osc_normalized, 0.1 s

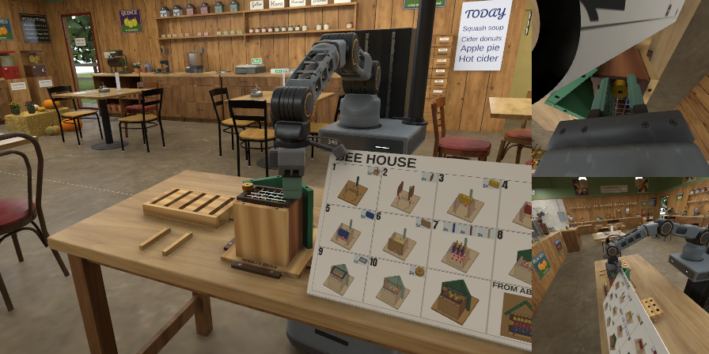R 682 69 172, 0 0 -100, 90 43 0, 23. Base. Camera 1347 435 468, -79 -52 -33, -54 84 -3

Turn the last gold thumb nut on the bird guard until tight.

[-0.003, -0.002, -0.001, -0.003, -0.006, -0.319, 0.67, 0.000, 0.000, 0.000]
